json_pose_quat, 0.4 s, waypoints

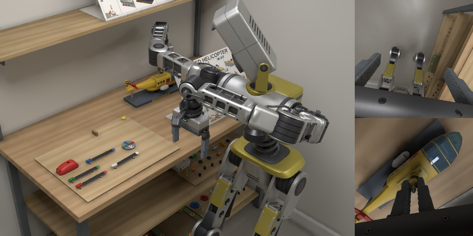R -167 -722 135, 0 0 -100, -86 50 0, 13. L 403 2 322, 0 0 -100, 0 -100 0, 110. Base. Camera 1305 817 1200, -61 -59 -54, -70 71 2
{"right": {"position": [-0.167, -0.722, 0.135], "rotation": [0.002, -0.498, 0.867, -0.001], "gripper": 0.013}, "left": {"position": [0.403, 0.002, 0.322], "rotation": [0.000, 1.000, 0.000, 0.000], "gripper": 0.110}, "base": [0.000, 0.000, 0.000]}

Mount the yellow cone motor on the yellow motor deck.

{"right": {"position": [-0.167, -0.722, 0.125], "gripper": 0.000}}
